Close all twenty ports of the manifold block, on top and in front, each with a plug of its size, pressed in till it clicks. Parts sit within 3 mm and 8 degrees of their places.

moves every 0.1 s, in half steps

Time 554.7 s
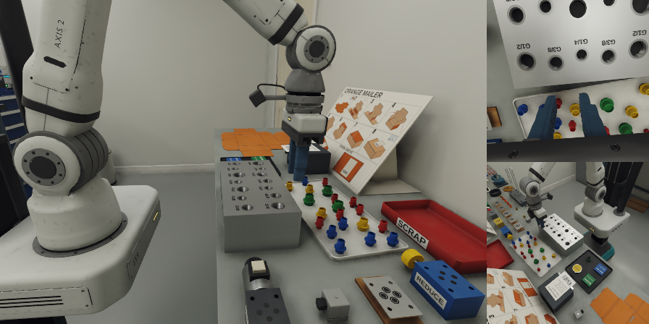C520 R533548367499600501489499599027e454440363

R556552425
R556552427
R556554427
R548552435
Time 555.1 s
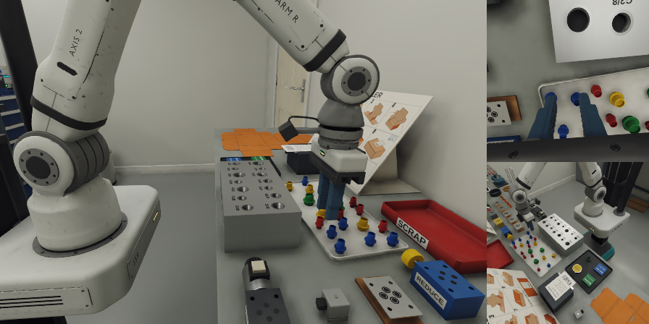C520 R545559352500600500488500599027e469446358

R536546449
R522530469
R510512488
hold
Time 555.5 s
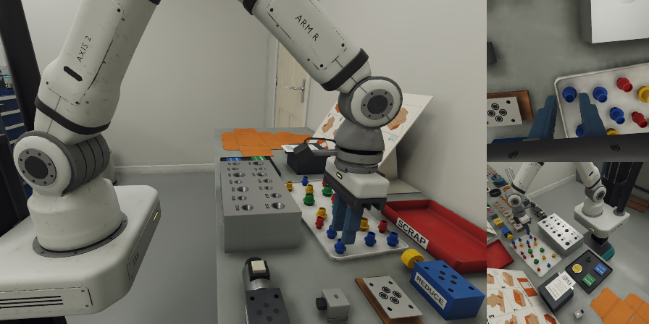C520 R549565346500600500488500599027e477451355

R500498500500498500500
hold
R500500500500500500500
hold
R500510502
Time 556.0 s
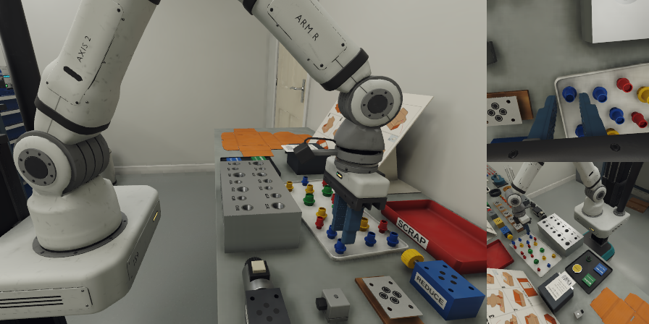C520 R549565346500600500488500599027e477451355

R501526504
R501530504
R500522502
R500512502
